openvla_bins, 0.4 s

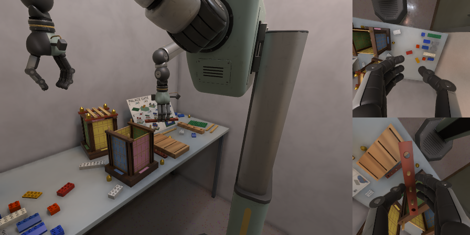R -75 3 978, -2 95 32, 27 32 -91, 20, tips 0 -21 146, 23 16 147, 0 17 147, -23 18 146. L -383 -105 564, -5 94 35, -57 26 -78, 31, tips 0 25 145, 23 -23 147, 0 -23 147, -23 -24 147. Base. Camera 604, 4 -94 -34

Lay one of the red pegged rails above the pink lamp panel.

102 112 72 129 74 109 9 128 128 128 128 128 128 128 128 128 128 128 128 128 128 128 128 128 128 61 128 128 128 128 128 128 128 128 128 128 128 128 128 128 128
